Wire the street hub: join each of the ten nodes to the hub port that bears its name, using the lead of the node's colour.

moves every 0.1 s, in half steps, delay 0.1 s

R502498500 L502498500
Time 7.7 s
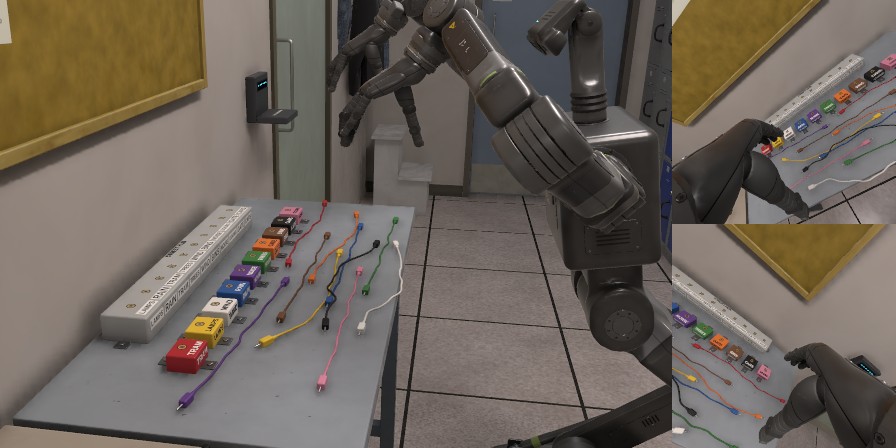C518 R513553642500600500401500515096t515488623i521606624m504606625r487607622l472604602e583542691 L520560536500600500599500485096t515512623i521394624m504394625r487393622l472396602e565546464

B503504500
B509515500
B515525500
B517529500
B513521500
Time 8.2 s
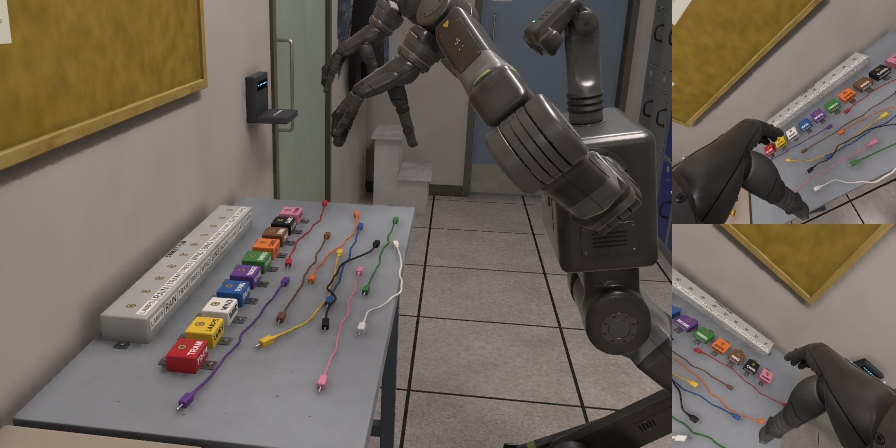C518 R508553637500600500401500515096t515488623i521606624m504606625r487607622l472604602e579542687 L516559531500600500599500485096t515512623i521394624m504394625r487393622l472396602e561546459

hold
hold
hold
hold
hold
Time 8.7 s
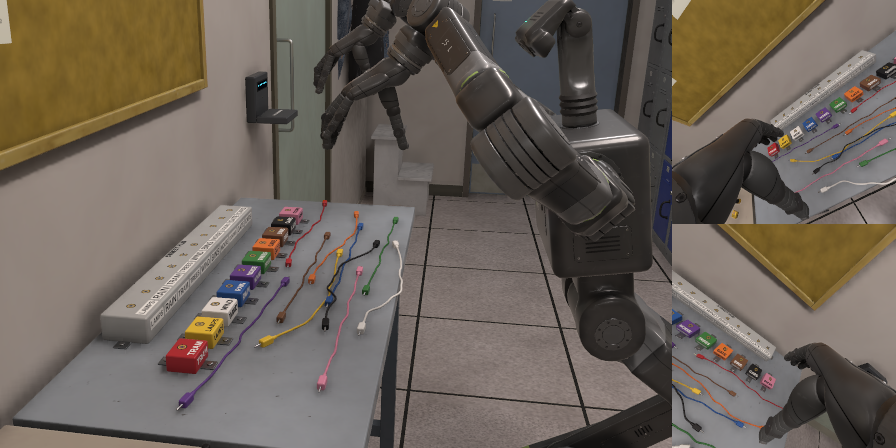C518 R506553635500600500401500516096t515488623i521606624m504606625r487607622l472604602e576542683 L514559528500600499599500484096t515512623i521394624m504394625r487393622l472396602e557546455

hold
hold
hold
hold
hold
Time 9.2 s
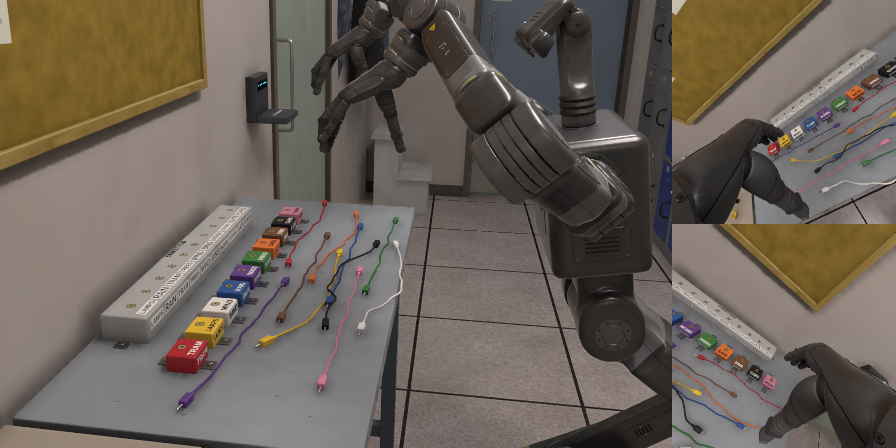C518 R505553633500600500401500515096t515488623i521606624m504606625r487607622l472604602e575542682 L512560526500600500599500485096t515512623i521394624m504394625r487393622l472396602e557546455

hold
Ri499500500m500495500r500499500
Ri497500500m500471496r500482501l500495503
Ri495500500m501447477r501452490l503467506
Ri495500500m502448460r502438461l507440489
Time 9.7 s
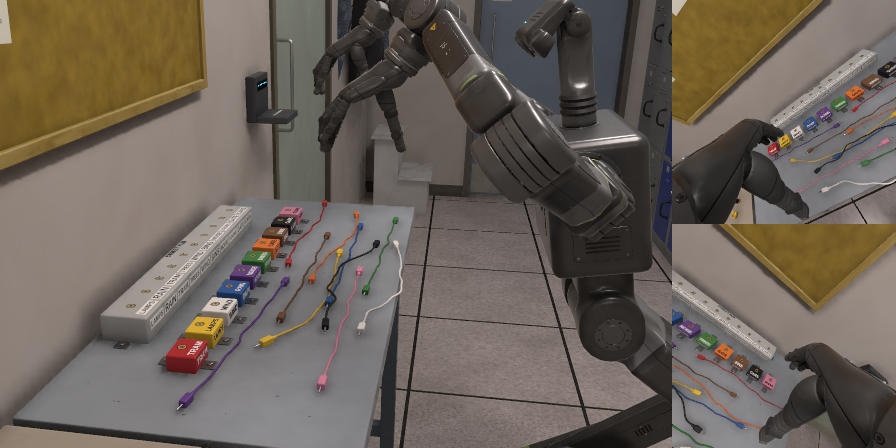C518 R505553633500600500401500515093t515488623i519606624m504587624r488595623l472601604e575542682 L512560526500600500599500485096t515512623i521394624m504394625r487393622l472396602e557546455

Rm502469456r502456449l507443460
Rm501489471l502471455
Rr501498481l500495470
Rl500501489
Rr500500495l501500496
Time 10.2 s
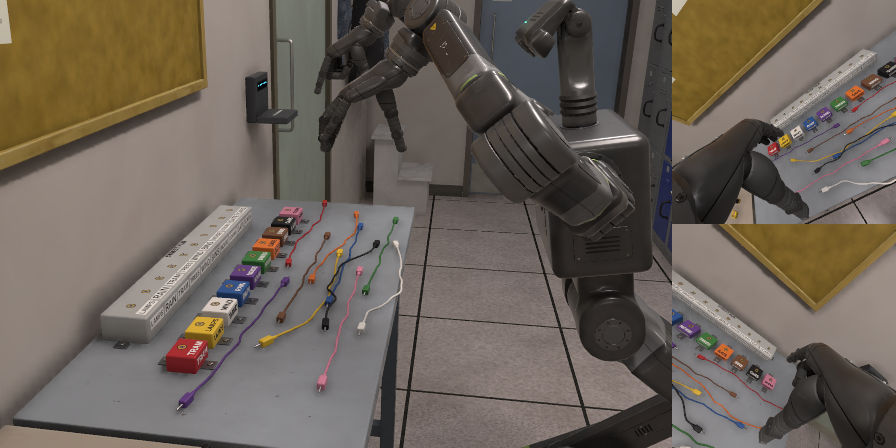C518 R505553633500600500401500515072t515488623i515605624m506544575r490540569l478539563e575542682 L512560526500600500599500485096t515512623i521394624m504394625r487393622l472396602e557546455

Rl501500498
Lm500501500
Li498500500m500515500r500508501l500501501
Li496500500m500547485r500538496l502520507
Li495500500m501555465r502563471l505552498
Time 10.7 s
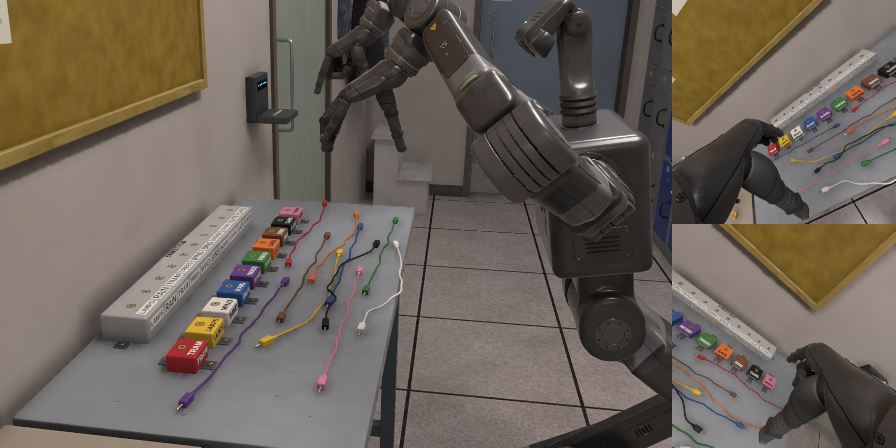C518 R505553633500600500401500515072t515488623i515605624m506543574r490540566l479539560e575542682 L512560526500600500599500485096t515512623i520394624m504404625r487399622l472397603e557546455

Lm502541453r502553450l507562471
Li498500500m502517464r502526452l505541452
Lm501505483r501505473l502514462
Lm501502495l500500482
hold
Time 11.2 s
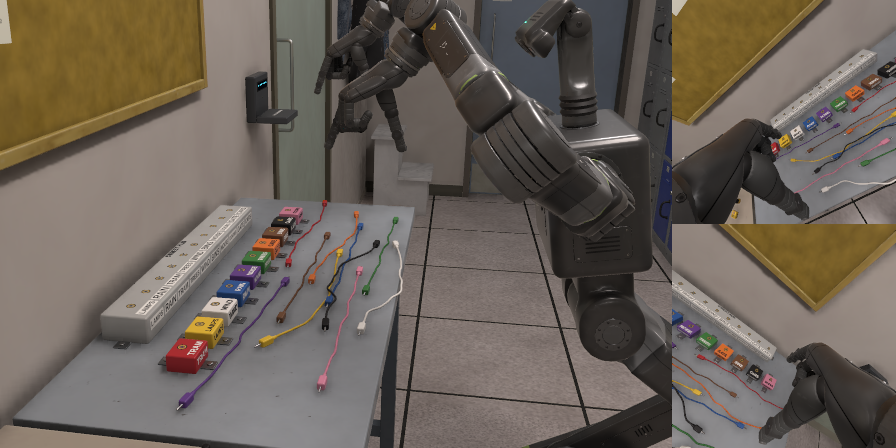C518 R505553633500600500401500515072t515488623i515605624m506543574r490540566l479539560e575542682 L512560526500600500599500485072t515512623i516395624m506456575r490460568l478462563e557546455

Lm500500499r500500498
Ll501499499
Ri500498501
R502502500506500499500t500506502i500488502 L500500502496500502500t500494502i500505502
R500506498512500497500t500511501i500483499 L498506502488500503500t500489501i500511501
R498526496522500496500t500511501i500486497 L488524503476500504500t500489501i500511501
R495554493530502497500t500510500i500490490 L476548504467500505500t500490499i500511497
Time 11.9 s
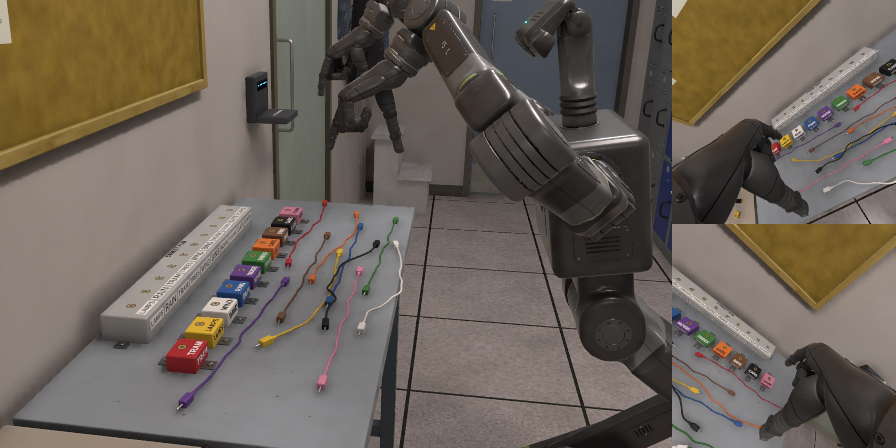C518 R505554633501600504401501515060t515493625i515593625m506543574r490540566l479539560e574541681 L512560526499600496599500485063t515507625i516400625m506456574r490460566l479461560e557546456

R489582491537502495500t500509495i501490484 L461572504465500505500t500491495i500512488
R487596493535500495500t500511489i501490487 L451588503465502505500t500489489i501514483
R487604493531500495500t500512483i501490492 L447594503467502505500t501488484i501511486e463514527
R489606493528500497500t500510486i500497498 L450596501471500505500t501490486i501510493e465514527
R491606493526502497500t501511492i501496500 L452594501473500505500t501489492i500503498
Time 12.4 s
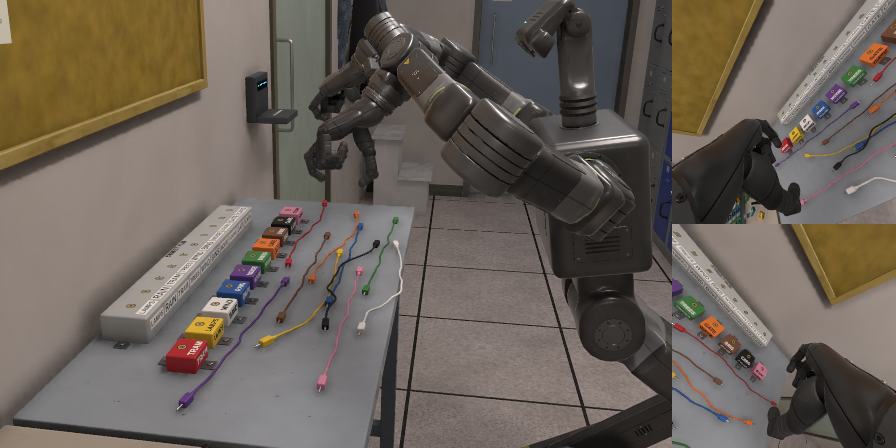C518 R502574632506595531401501516033t516512614i516575608m506543574r490540566l479539560e568544677 L501579526496595468599499484034t516488614i516422609m506456574r490460566l479461560e548547462

R491606493526502497500t500502500i501496499m500500499l500500499 L452596501473500505500t499497497i500504500
R489608493526500497500t501510498i502487496m500500497r500500498l500500498 L450598501473502505500t500495499
R486610495526500497500t501503499i500499500m501500500r501500500l501500500 L450600501475502506500t500499499i501503499e458530540
R488608495527500495500t501507497i501496499m500500499r500500499l501500499 L452600501473500505500t501492498i502509497m500500497r500499498l500500498
R488608495529502495500t500499500i499506502m500500502r500500501l500500501 L456598502471500505500t500499500i500501500m500500501r500499500l500501500
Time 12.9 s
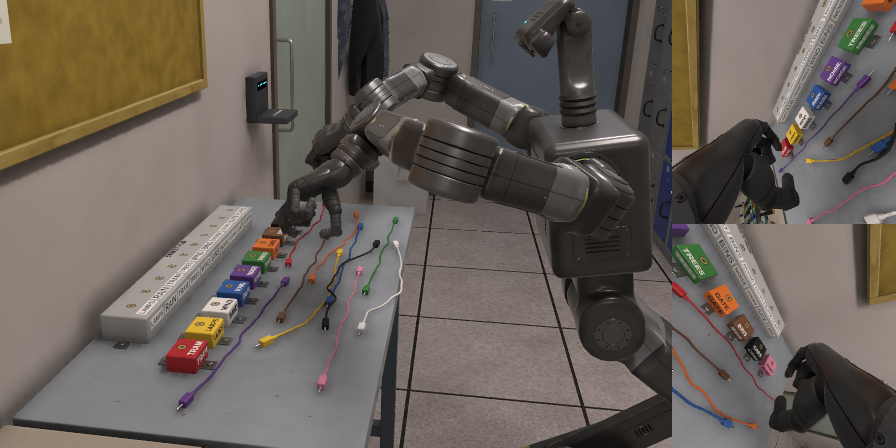C518 R498605631510583555401500517016t517524606i518567606m506543573r490540565l479539559e555554668 L486606525491583445599500484021t517478606i517429607m506456574r490460566l479461559e536555474

R490598495528502497500 L462590502471500505500t500497500i500504500m500500499r500500499l500500499
R494586495528500497500t500497501 L470578501473502505500t500502502i499496502m500500502r500500501l500500501e465530555
R496562496522500498500 L480558502477502506500t500502501
R500544498514500499500 L492540501485500505500m500500501
R502526500 L498526502494500501500t500501500i500498500
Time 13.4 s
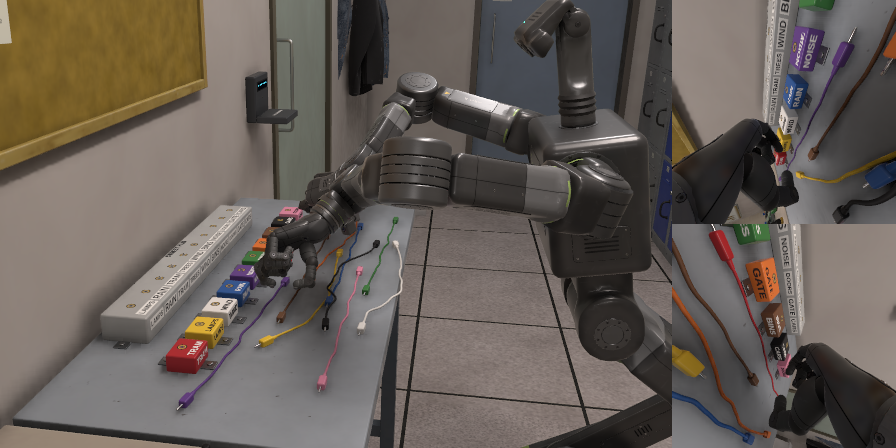C518 R496626631513568572402500518019t517523606i517571607m506543574r490540566l478539559e546563657 L478626525488568428599500483019t517477607i517430608m506456574r490460566l479461559e528562486

R502510500502500500500
hold
hold
hold
hold
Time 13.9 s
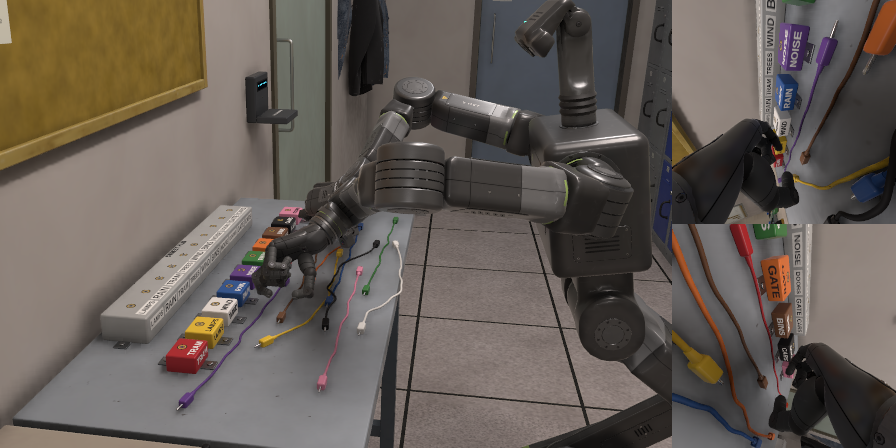C518 R496628631513567573402500518019t517523606i517571607m506543574r490540566l478539559e546564656 L477628525488567427599500483020t517477607i517429608m506456574r490460566l479461559e527563487

hold
R502496500 L504496500
L504494500
R504496500
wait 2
R502500502 L502500500t500499500i500501500
R502518500t500505500i500495500 L500518498t501495500i500505500
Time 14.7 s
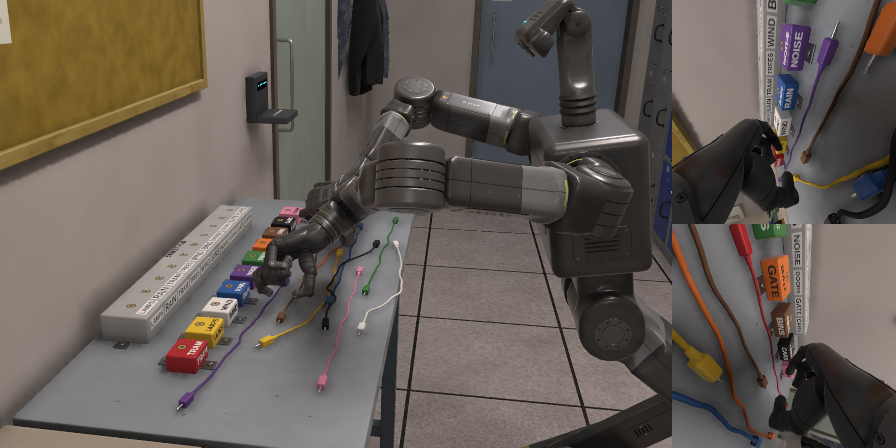C518 R496628631513567573402500518019t517523606i517571607m506543574r490540566l478539559e546564657 L478628525488567427599500483020t517477607i517429608m506456574r490460566l479461559e527563486

R502538498 L500538498500498502500
R500544498i501495500 L500544498i501505500
R500534500i501495500 L500536500t500498500i501505500
R502522500i501495500 L502522500498500500500i501505500
R504512500t500502500i500495500 L504512500t500498500i500505500
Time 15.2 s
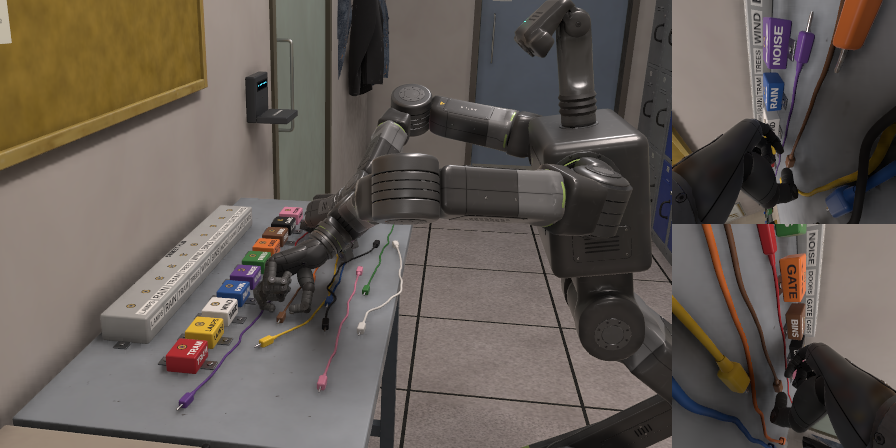C518 R496636631513567573402500518012t517528606i518565608m506543574r490540566l478539559e545568655 L477636525488567427599501484012t517472607i518435608m506456574r490460566l479461559e526568487

R502504500t500503500i500495500 L502504500500500500500t500497500i500505500
R502500500498500498500t500504500i500495500 Lt500496500i500505500
Rt501504500i501495500 Lt500496500i500505500
Rt501504500i501495500 Lt500496500i500505500
Ri500497500 Lt500498500i500503500
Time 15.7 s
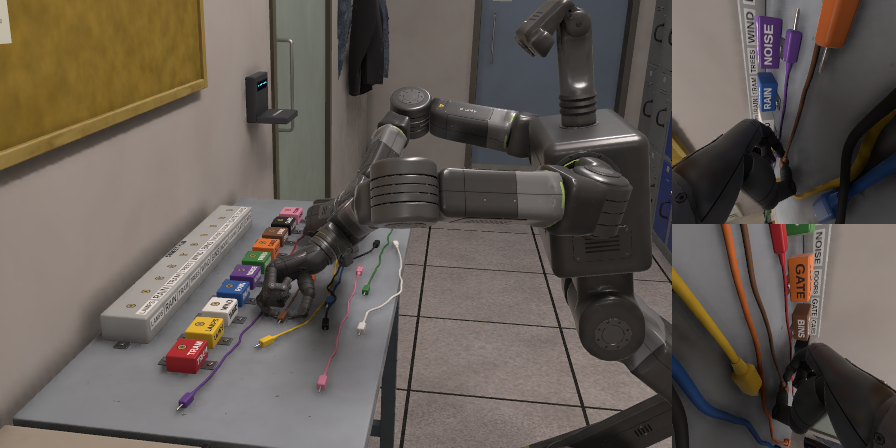C518 R496638631514567573402501518003t517532607i518558608m506543574r490540566l478539559e544569655 L477638525488567426599500484003t517468607i518442608m506457574r490460566l479461559e526569488

Rt501506497i501493496m500500499r500500499l501500499 Lt501494496i501507495m500500499r500500499l500500499
Rt502513492i503486491m500500497r500500497l501500497 L502500500t502486491i503514490m500500497r500500497l501500497
Rt502515491i504485489 Lt503483490i504516488
Rt500510494i502489493m500500497r500500497l501500497 Lt502486492i503514490m500500497r500500497l501499497
Rt500507496i502491495m500500497r500500497l501500498 Lt502484491i503516489m500500497r500500497l501499498
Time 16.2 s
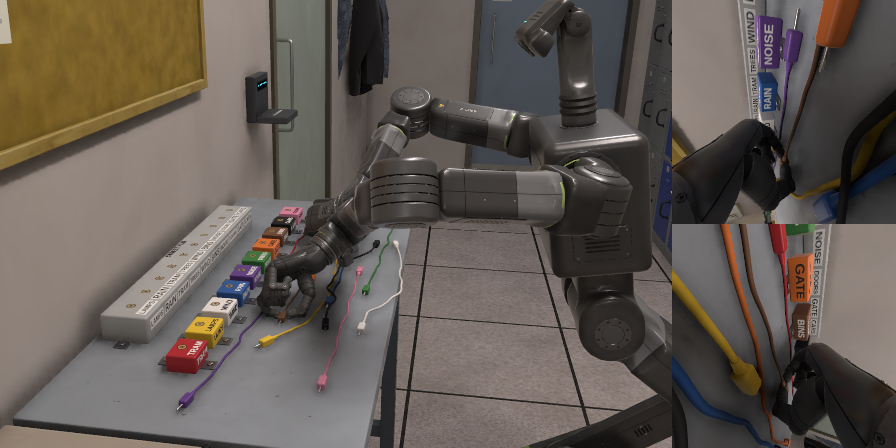C518 R496638631514567573402501518001t518534606i518557608m506543572r490540563l479539557e544569655 L477638525488567426599500484001t518466606i519443608m506456572r490460563l479461557e526569488

Ri502491494m500500497l500500498 Lt502482489i504518487m500500497l500500498
R502494502498500504500m500500497r500500497l500500498 L502494502504498500500i504519486m500500497r500500497l500500498
R502484502489504507500t500508495i502490493m500500497l500500498 L502484502512496503500m500500497l500500498
R498470502481508512500t500507496i502491494m500500497r500501497l500501498 L498470504522492506500t502483490i504517488m500500497r500499497l500499498e510486479
R496458502472510515500m500500497l500501498 L493458509529490507500t501487493i503514491m500500497r500499497l500499498e512482475
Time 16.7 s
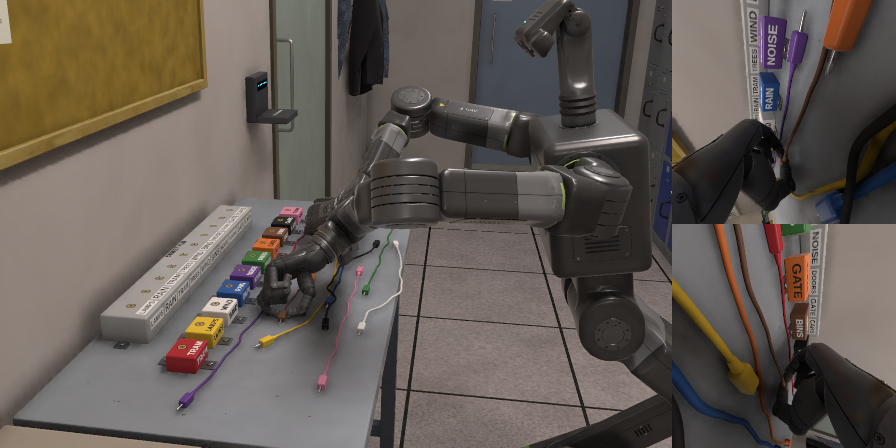C518 R496637631513569571402499519001t518534606i518557608m506543567r490540560l479539554e545569657 L477637525489569429599501486001t518466606i519443608m506456567r490460559l479460554e526569487

R494454501468512519500m500500497 L486452517535488507500t500492495i502510494m500500497l500499498e512484475
R490454503466512519500m500501498r499501499l500501499 L480450524537488508500t500493495i502509494m500500497r500499498l500499498
R486456501468512519500 L473452530537488510500m500499498
R482456500468512519500 L469452535537488510500t500493496r499498499
R480460498468512519500m500501499r500501499l500501499 L464456539537488510500
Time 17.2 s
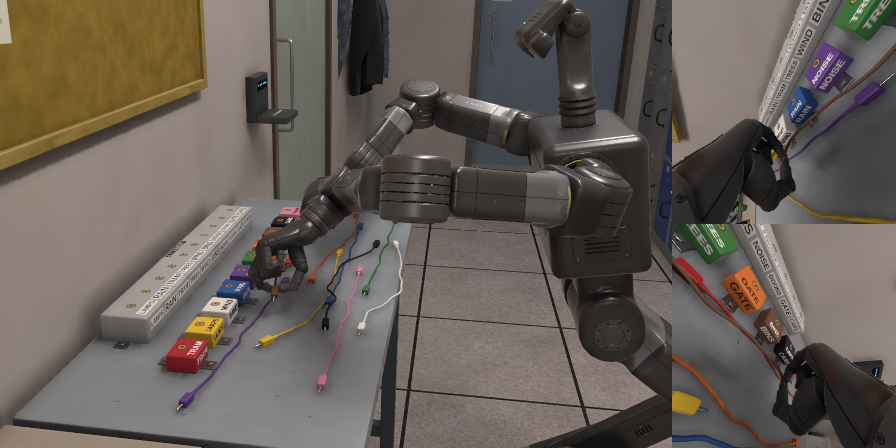C518 R493627630507587549405491530002t518534606i519557608m506544563r490541557l478541552e551565666 L473627531490587451599510497002t518466606i518443608m506456563r490458556l478459551e529565481

R476460498466512521500 L462458545537488510500
R474464498466512521500 L459460550539488508500
R474466498466512519500 L457462554537488508500e492498521
R474470498468512519500 L452464556537488510500
R472472495468512519500 L452466558537488510500
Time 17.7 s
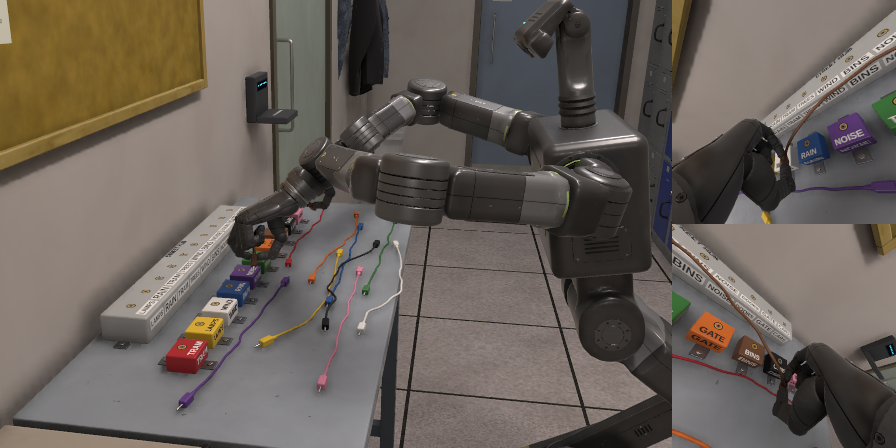C518 R486618628495597522411485544002t518534606i519557608m506545563r490542556l478542551e555565673 L462617543487597481598515513002t518466606i519443608m506455562r490457556l478458551e528566484

R470476497468512519500 L450470560537488510500t500491495i502511493
R470478495466512521500 L450472560537488510500t500492495
R472482495466512521500 L450478560537488510500t500491495
R472486495466512519500 L452482560539488510500t501489494i503513492e486514541
R472490495468512519500 L452486558539488510500t501487492i503515490
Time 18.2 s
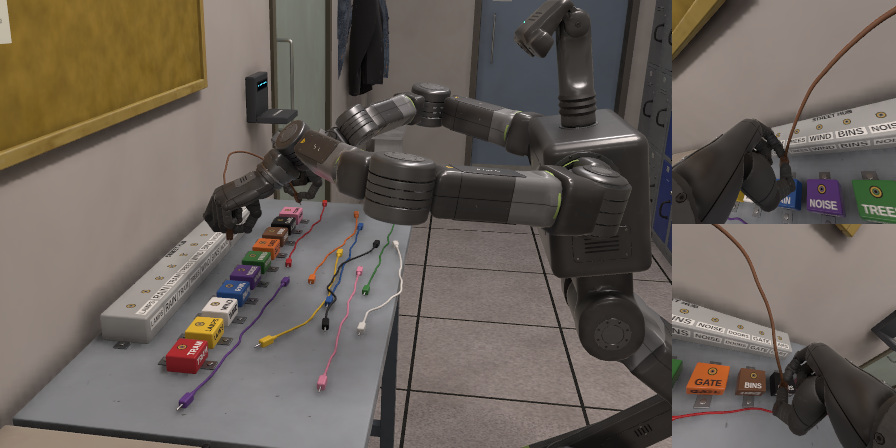C518 R478613626478597495419485557002t518534606i519557608m506545563r490542556l478542551e558569677 L449610560481598511595515528002t518466606i518443608m506455562r490457556l478458551e524568493

R472494495468512519500 L454488556537488510500t501485491i504517488
R474498494466512521500 L455492552537488510500t501483490i504518487
R476502496466514521500 L459498550537488510500t502482489i504519486
R480508496468512519500 L464504545537488510500
R480514494468512519500 L468510541537488510500
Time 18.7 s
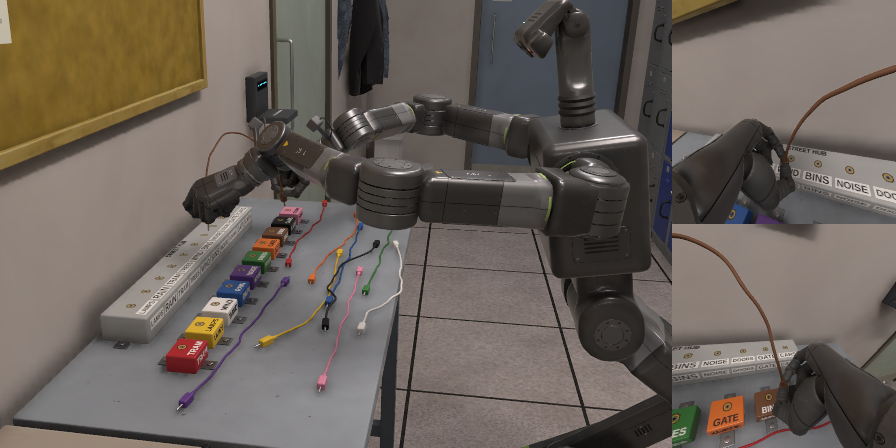C518 R470612624460587471428491569002t518534606i519557608m506545563r490542556l478542551e560575680 L437608575471587540590510543002t518466606i519443608m506455562r490457556l478458551e522574503

R482522494472510517500 L468518537533490509500t502483490i504518487
R482530494481508512500 L470528537524492506500t501487492i503515490m500499500
R486536497489504507500 L475534530512496503500t501489493i503513491e498522546
R492538495 L486536519t500491495i502511493
R498530498 L495526508t500493496i502510494
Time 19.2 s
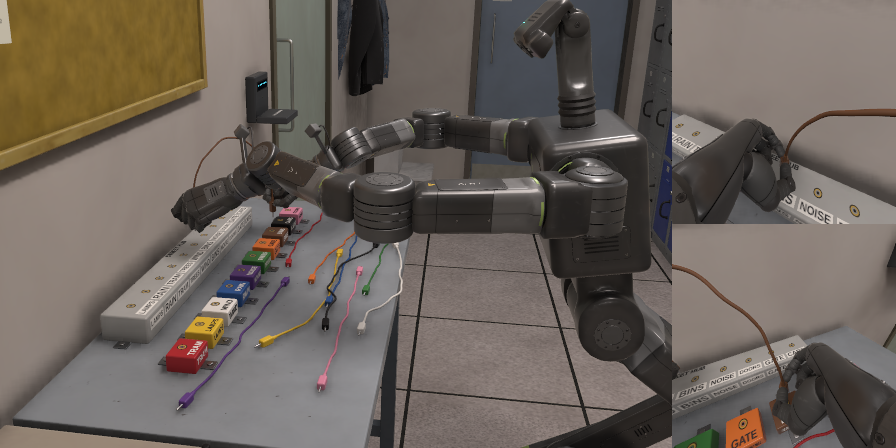C518 R464618623448574458435497576002t518534606i519557608m506545563r490542556l478542551e560584681 L428614586464574556586503551002t518466606i519443608m506455562r490457556l478458551e521582512

hold
R502500498 L502500498
L502498496
hold
hold
